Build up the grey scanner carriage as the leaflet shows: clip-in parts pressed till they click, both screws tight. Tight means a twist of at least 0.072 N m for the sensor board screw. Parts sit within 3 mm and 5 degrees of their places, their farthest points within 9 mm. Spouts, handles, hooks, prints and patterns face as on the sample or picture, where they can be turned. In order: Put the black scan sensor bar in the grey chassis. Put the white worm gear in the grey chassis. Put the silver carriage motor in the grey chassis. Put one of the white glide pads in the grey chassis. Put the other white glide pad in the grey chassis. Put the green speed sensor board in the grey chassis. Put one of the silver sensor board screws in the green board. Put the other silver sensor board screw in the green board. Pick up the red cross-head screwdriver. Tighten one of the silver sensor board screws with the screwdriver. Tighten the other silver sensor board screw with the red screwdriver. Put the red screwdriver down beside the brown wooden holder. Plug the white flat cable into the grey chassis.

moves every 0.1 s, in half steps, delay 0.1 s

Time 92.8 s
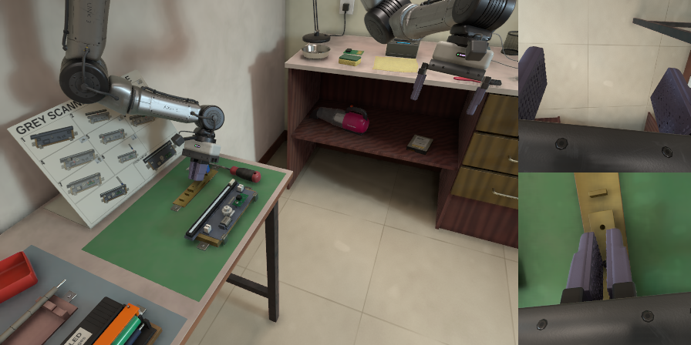C538 R448652442475582448410500544008e396570438 L588580403476594477416492554094e586558491

R502478500
R507458495
R530450480
R556454462e523506473
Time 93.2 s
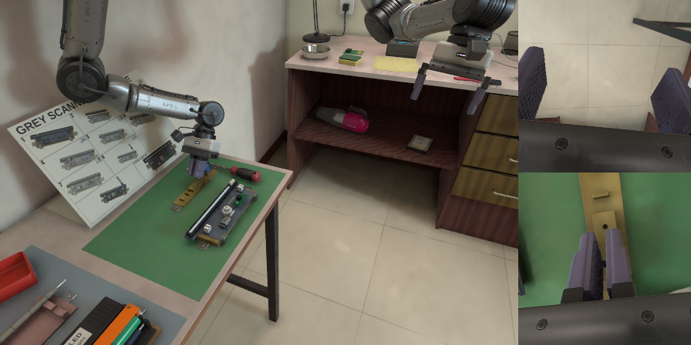C538 R448647442475582448410500544008e394570437 L588580403476594477416492554094e586558491

R576466450
R583478443
R585490442
R585496441
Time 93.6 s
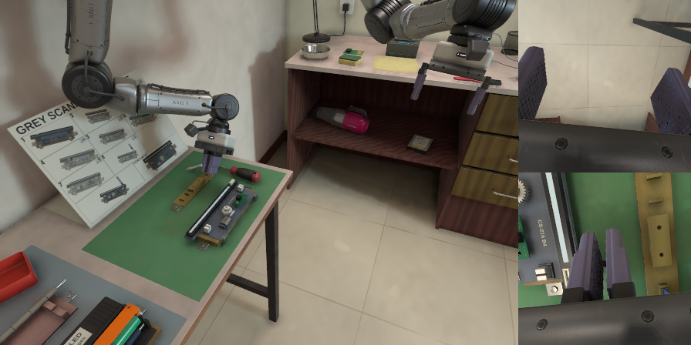C538 R462640432475582448410500544008e402572432 L588580403476594477416492554094e586558491

R580504445
R568510453
R546520468
R528524482
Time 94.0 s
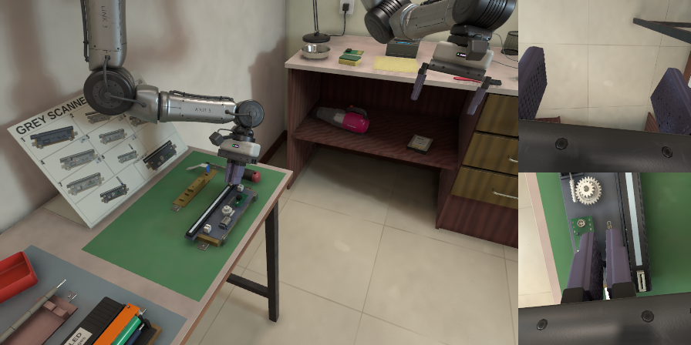C538 R478640421475582448410500544008e415575428 L588580403476594477416492554094e586558491

R509518495
hold
hold
hold
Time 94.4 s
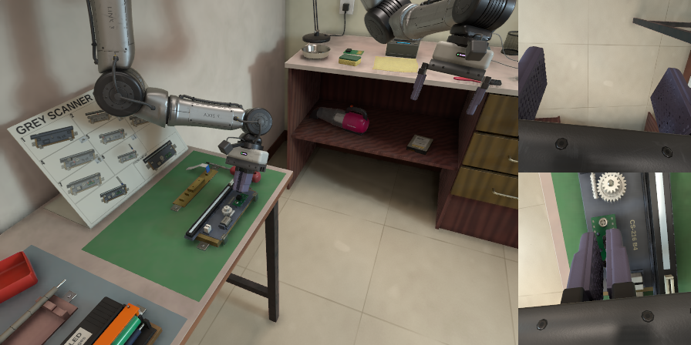C538 R482644418475582448410500543008e419575427 L588580403476594477416492554094e586558491

R500508500
R500514500
R500512500
R500508498
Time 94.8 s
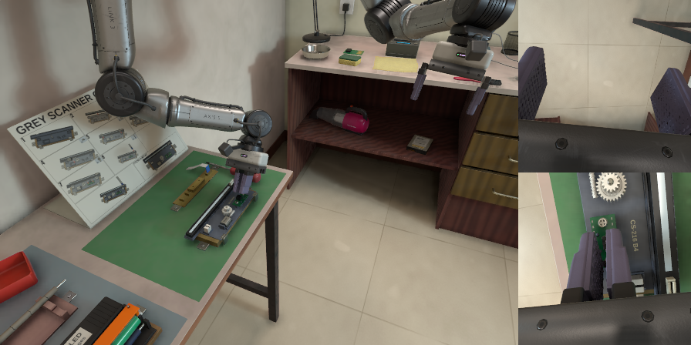C538 R482646418475582448410500543008e420575428 L588580403476594477416492554094e586558491

R500508498
R500506500
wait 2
R498500502
R498496502
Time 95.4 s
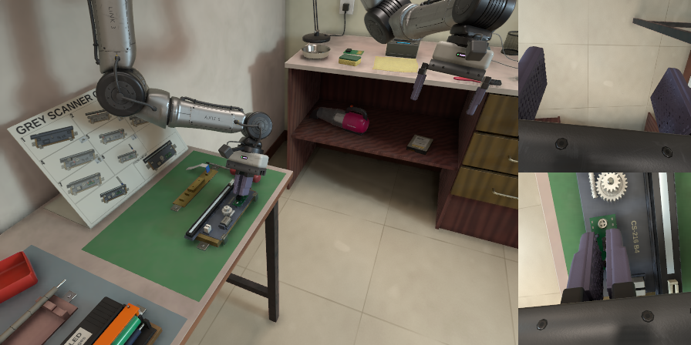C538 R482646418475582448410500544008e420576428 L588580403476594477416492554094e586558491

R500498500
R501502496
R502502498
R500500502
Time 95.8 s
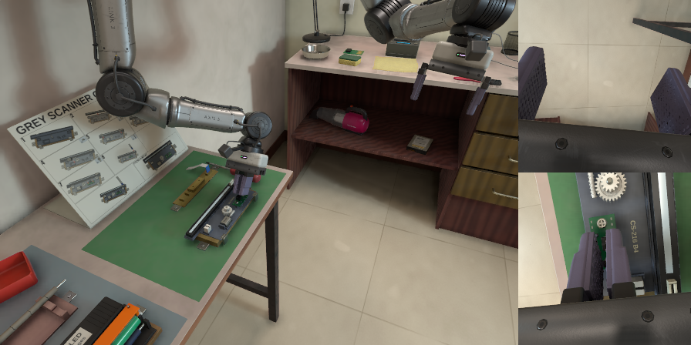C538 R482646418475582448410500543008e420576428 L588580403476594477416492554094e586558491

hold
R498500502
hold
R500502498
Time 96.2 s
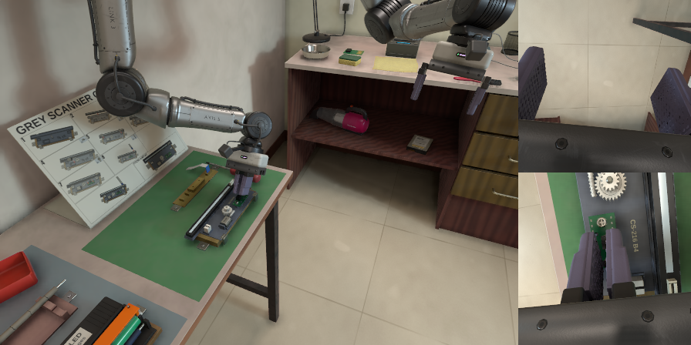C538 R482646418475582448410500543008e420576428 L588580403476594477416492554094e586558491

hold
R502504498
R500504500
hold
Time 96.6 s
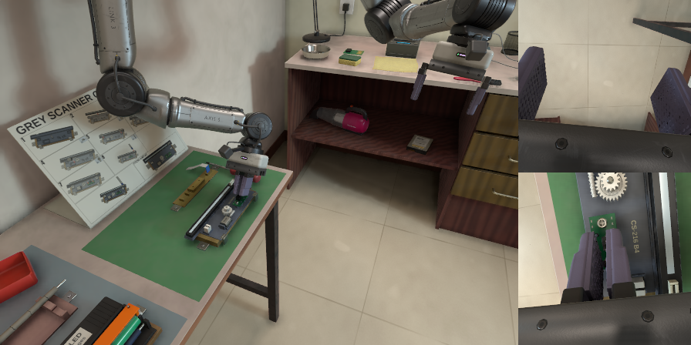C538 R482647418475582448410500543008e420576428 L588580403476594477416492554094e586558491

hold
hold
R500502500
R500504500500500500511
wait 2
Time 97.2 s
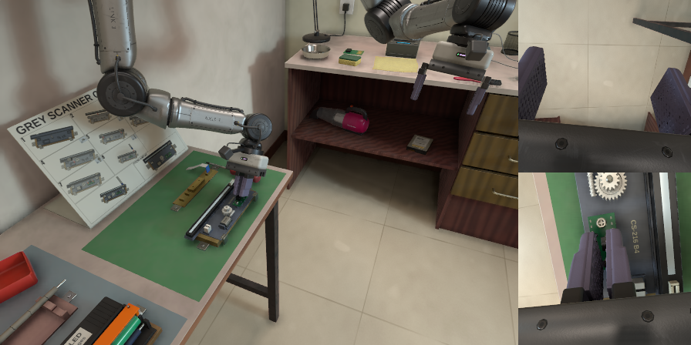C538 R482648418475582448410500543008e420576428 L588580403476594477416492554094e586558491

hold
R500498500
R500482502502494500500
R499464506504486499500
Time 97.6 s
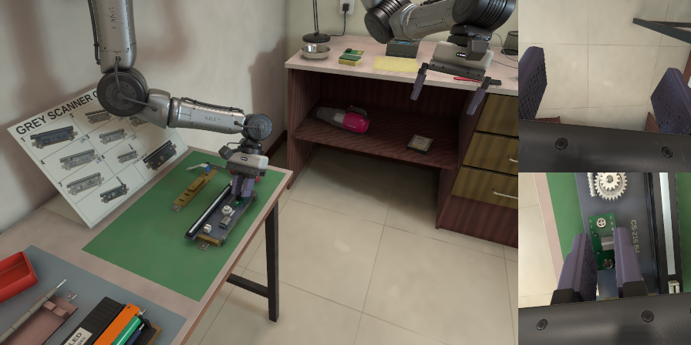C538 R482647418475582448410500543019e420576428 L588580403476594477416492554094e586558491

R497464525508466499500
R496474547512444498529
R492486564512430498500
R491494568510426497500
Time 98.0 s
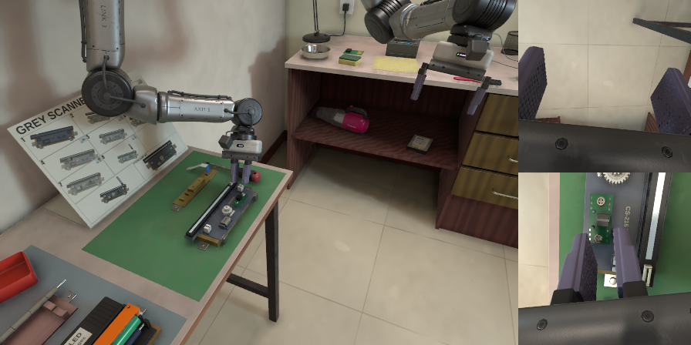C538 R481640425492585449401499514019e414574424 L588580403476594477416492554094e586558491

R491500570505424495500
R491504574501422494500
R491510574495422495500e489490475
R493512571491426493500e497492478
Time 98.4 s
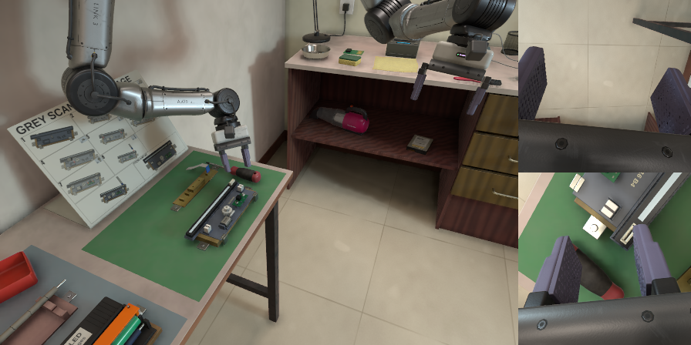C538 R480641440522586455409502459048e406571420 L588580403476594477416492554094e586558491

R492516562489432491500
R493518555487440490500
R495520539489454491500
R499518526491468493500
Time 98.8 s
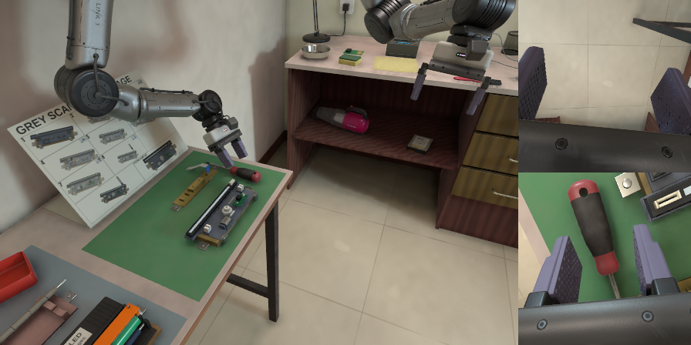C538 R478644453547580464438501422048e406570417 L588580403476594477416492554094e586558491

R499512510494482497500
hold
hold
hold
hold
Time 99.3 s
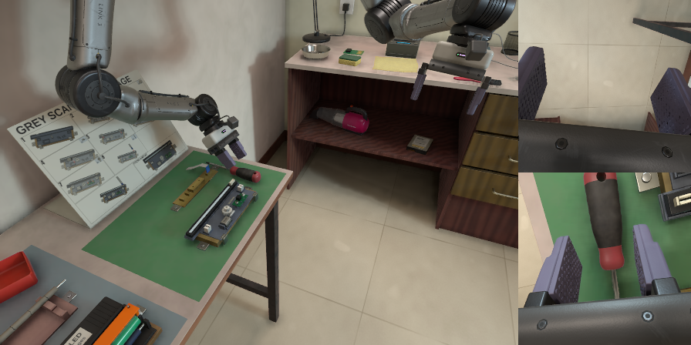C538 R478646455553578467447499415048e407570417 L588580403476594477416492554094e586558491

R502518498
R501538496502500500500
R501542496
R500534498
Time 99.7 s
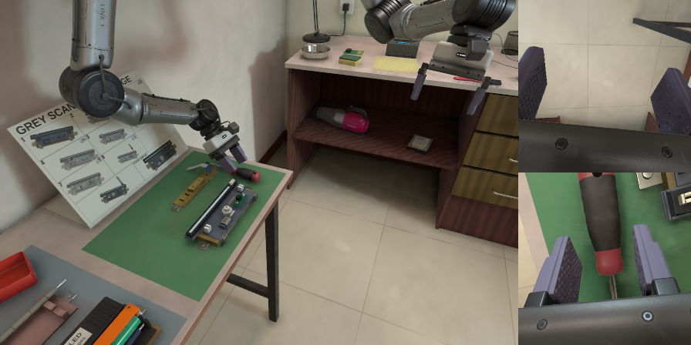C538 R478651454553578467447500415048e408570417 L588580403476594477416492554094e586558491

R500520500
R500508502
hold
hold
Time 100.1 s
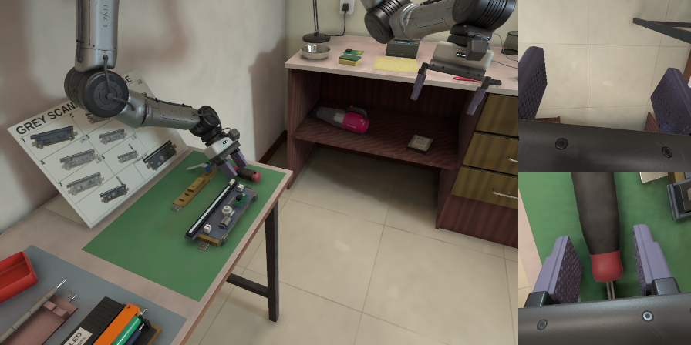C538 R478655454553578467447500415048e410571419 L588580403476594477416492554094e586558491

R500500500500500500460
R500500500500500500460
R500500500500500500460
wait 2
R500500500500500500461
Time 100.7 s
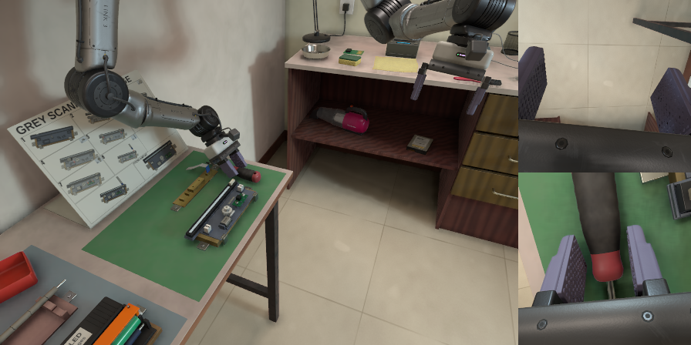C538 R478655454553578467447500415034e410571419 L588580403476594477416492554094e586558491

hold
hold
R500496500
R500482500500500498500 L496494501500504500500
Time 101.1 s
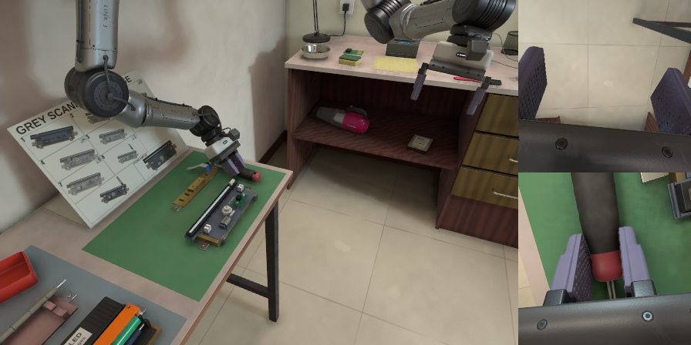C538 R478655455553578467447500415027e410571419 L588580403476594477416492554094e586558491

R500464498497500496500 L484486504500508500500
R501456496495498491500 L457478510502520502500
R501454496492498483500e486492486 L426476518503534504500
R501454496489496479500 L406478522503540504500
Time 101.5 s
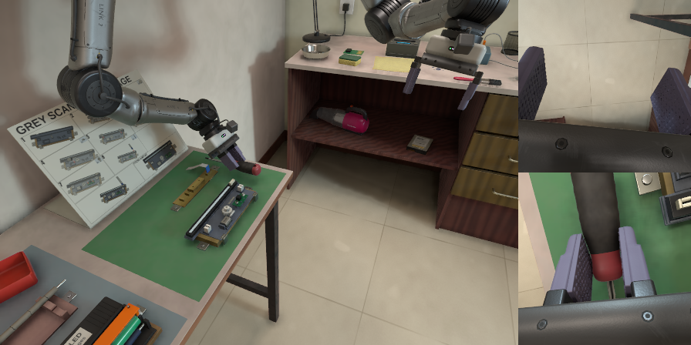C538 R479648454557575466448501415026e407570417 L582577404473594480423491563094e586558491

R503452496489496479500 L399484527503544506460e506496501
R505450493489496479500 L396490526501544508460e521484503
R507452491489498477500 L399492527499544508460e518486498
R504454487487498477500 L397496528499544510500e511490492
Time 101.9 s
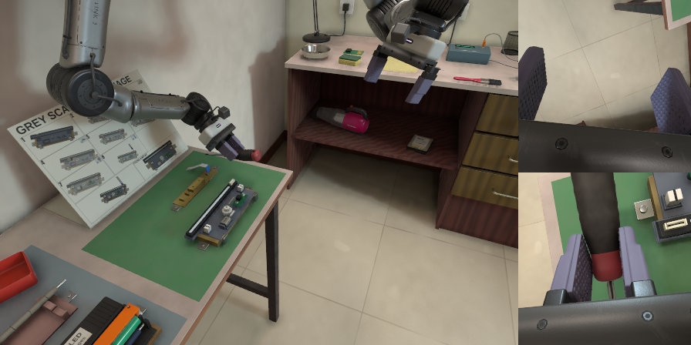C538 R480637453568562462450501413026e404568415 L561574410465593491446488583090e587557491

R500452488489496479500 L395500528499542510463e504494487
R504452483489496479500 L397504528498542512500e488504485
R504454481489496477500 L395508528498542514500
R504454483487498477500 L395512530496542515500
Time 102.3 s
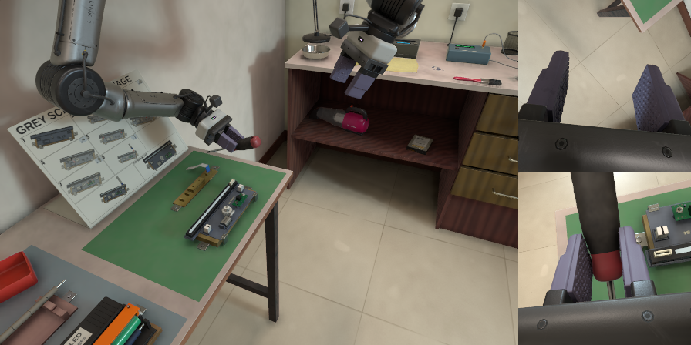C538 R480627450578548459452502412026e401566412 L539574416457590502476486596054e587556489

R504454481487498479500 L397514530496542515500
R505456479489496479500 L401520529494542517500
R503456475489496479500 L403526529494540517500
R503458475489498477500 L405532531494538517500
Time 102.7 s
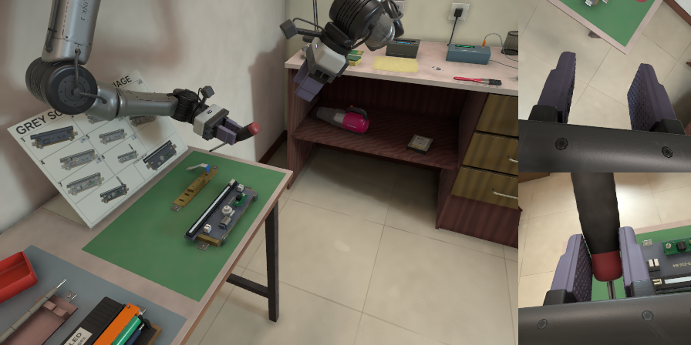C538 R481618445585531457455501411026e399564409 L518578423449585514507489599048e579561486

R505458475489498477500 L407538532492538519500
R505464473489498481500e501490478 L421544530492536519500
R503470473490498483500 L435544525494530517500
R504480481492498487500 L452538518496522513500
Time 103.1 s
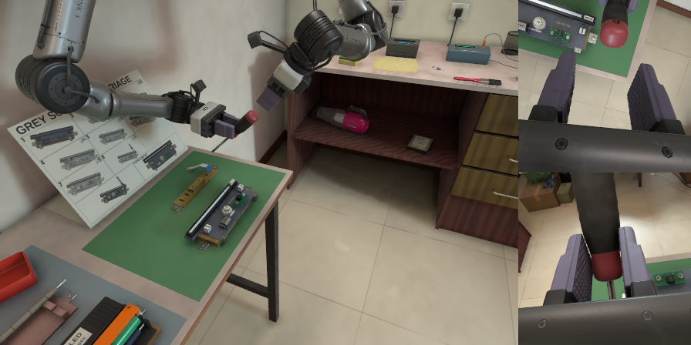C538 R481610440589515457456501410026e398561405 L500587430444579524535496594048e569566486

R502490488495498493500 L468532514497514508500
R501496494497500496500 L485518508
hold
L502500500498500500500
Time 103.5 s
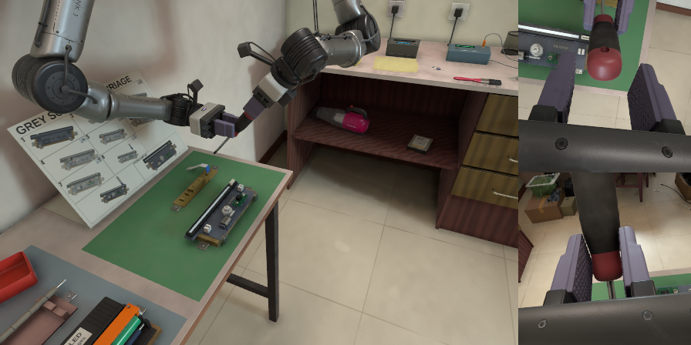C538 R482608438590509457457500410026e398560402 L494592432442576528543499590048e565568487

hold
hold
L490512503
L481524509
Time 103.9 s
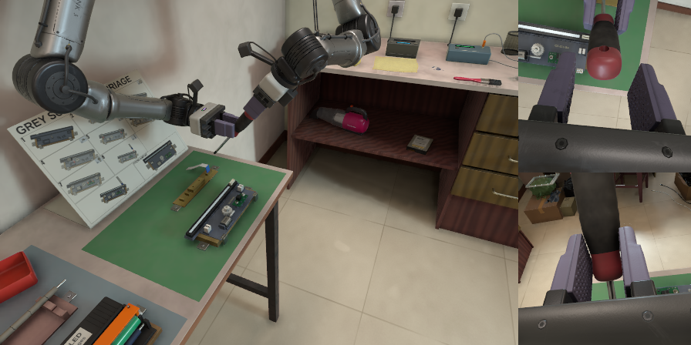C538 R482608438590509457457500410026e398560403 L494592432442577527543500590048e565568487

L473534512
L473536512
L477532509498498500500
L481524509
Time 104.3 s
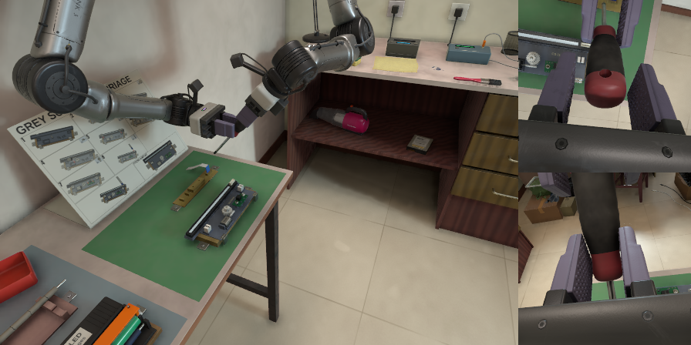C538 R482608438590509457457500410026e398560403 L489599435442577527543500590048e562570489

L491512505
hold
hold
hold
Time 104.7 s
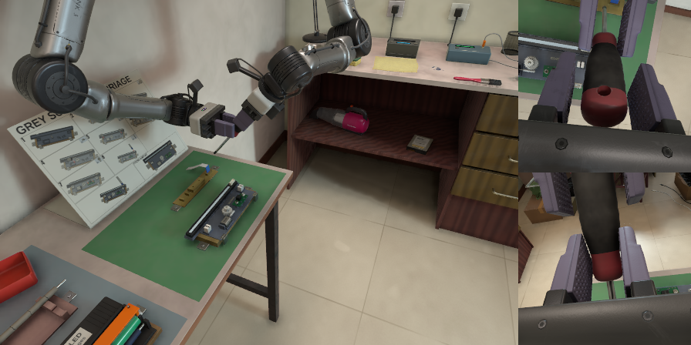C538 R482608438590509457457500410026e398560403 L487601436442577526542501591048e560571490

L500500500500500500460
L500500500500500500460
L500500500500500500460
hold
L500500500500500500461
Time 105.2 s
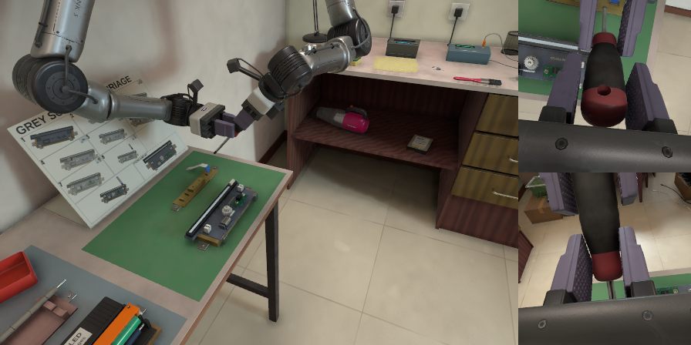C538 R482608438590509457457500410026e398560403 L487601436441577526542501591035e560571490

hold
R500500500500500500528
hold
hold
hold
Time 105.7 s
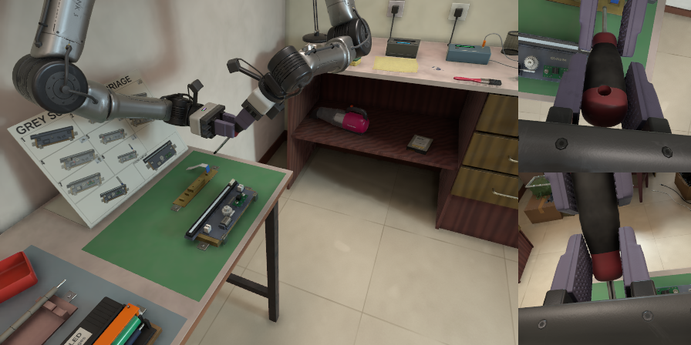C538 R482608438590509457457500410029e398560403 L487601436442577526542501591033e560571490

hold
hold
hold
hold
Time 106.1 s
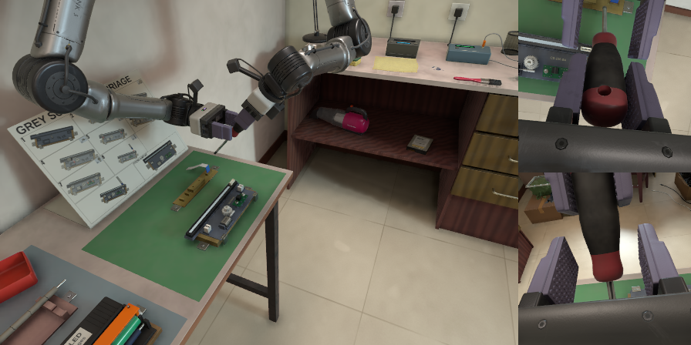C538 R482608438590509457457500410054e398560403 L487602436442577526542501591033e560571490

R496498503
R481492509
R464484515 L498498498
R446478519 L497494494501494494500
R439476512500500500539 L498488488504488483500
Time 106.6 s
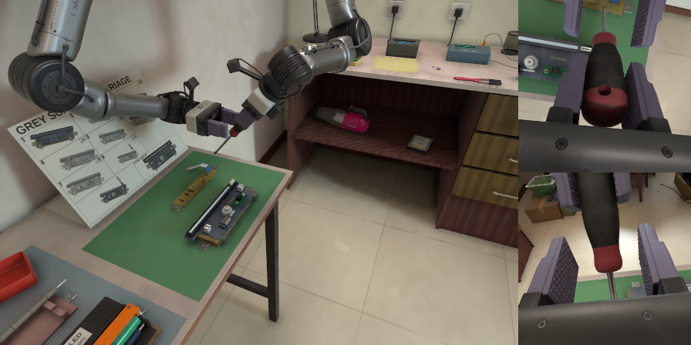C538 R478606440590509457457500410054e395559403 L487601435442577526542501591033e560571490

R444486489 L497486478504478469500
R453498464e475468475 L494488469503468457500
R463506448 L495492464502462451500
R468510444 L495496464500460454500
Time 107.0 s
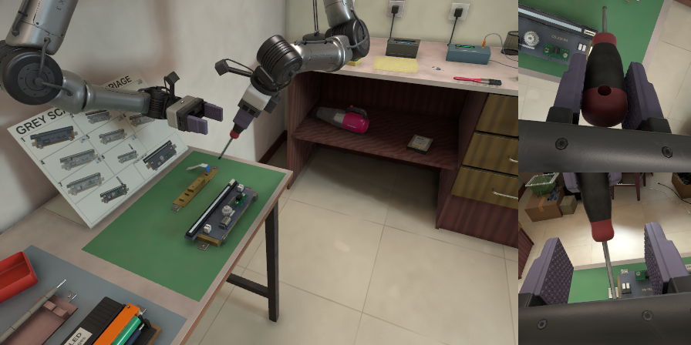C538 R467603438590509457457500410069e387554401 L486599431455587520527492596033e557571485

R471516445 L492502467496458456500
R473520447 L492506469492458457500
R478526454 L490510473491460461500
R483528464 L491514479490466467500
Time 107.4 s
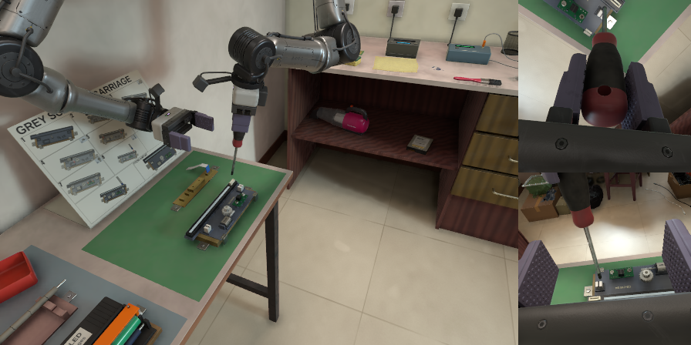C538 R460606427590509457457500410093e384547396 L485600424483598508494491599033e548571478

R491524479 L495522491493476477500e478500489
R497514490 L496526497496488488500
R500506498 L500518498497496496500
hold
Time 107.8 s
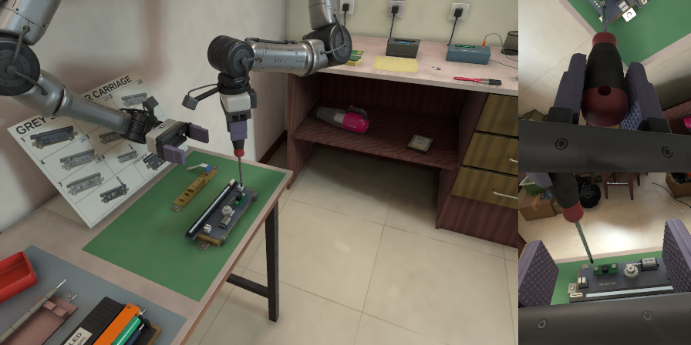C538 R458611421590509457457500410093e384547395 L483604421500600501475499597033e543571475

hold
hold
L500500500500524500500
L500502500500552500500
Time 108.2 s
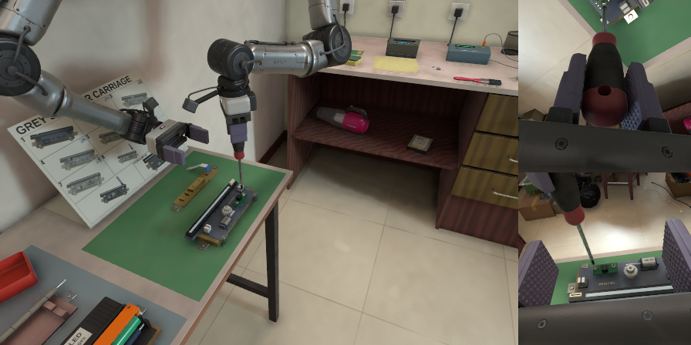C538 R457611421590509457457500410093e384547395 L483605421500600500474500597033e543571476

L502504498500576500500e536476463
L500504498500588500500
L500502500500582500500
L500502502502566500500
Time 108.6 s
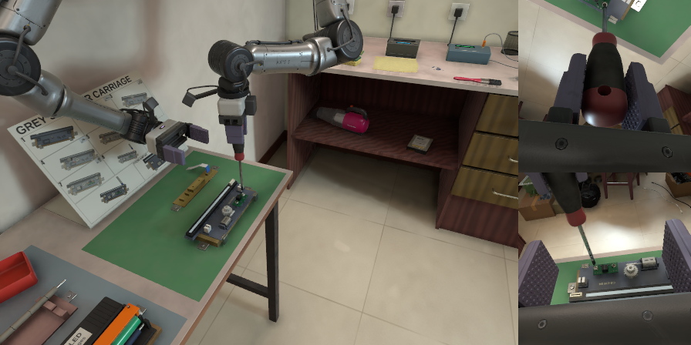C538 R457611421590509457457500410093e384547395 L483606421500600500524500597033e549567469

L500502500502538500500e515486478
hold
hold
hold
